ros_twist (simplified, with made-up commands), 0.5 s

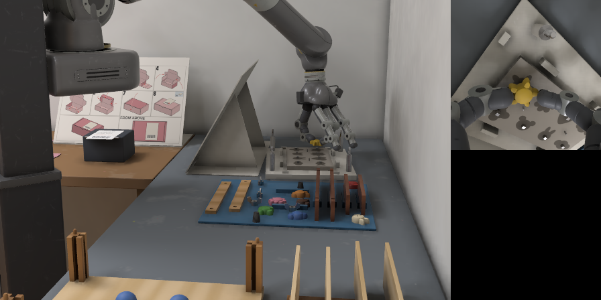R 759 28 48, -2 -12 -99, -1 -99 12, 28, tips 0 -27 157, 30 110 168, 0 24 160, -30 111 168. Base. Camera -451 -1319 453, 54 81 -23, 83 -55 -1

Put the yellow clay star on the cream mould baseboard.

twist: {linear: {x: 0.002, y: 0.001, z: -0.011}, angular: {x: -0.06, y: -0.10, z: 0.45}}
gripper: {position: 0.024}
thumb: {thumb_x: 0.000, thumb_y: 0.000, thumb_z: 0.000}
index: {index_x: 0.000, index_y: 0.000, index_z: 0.000}
middle: {middle_x: 0.000, middle_y: 0.000, middle_z: 0.000}
ring: {ring_x: 0.000, ring_y: 0.000, ring_z: 0.000}
cmd_vel: {linear: {x: 0.000, y: 0.000}, angular: {z: 0.000}}
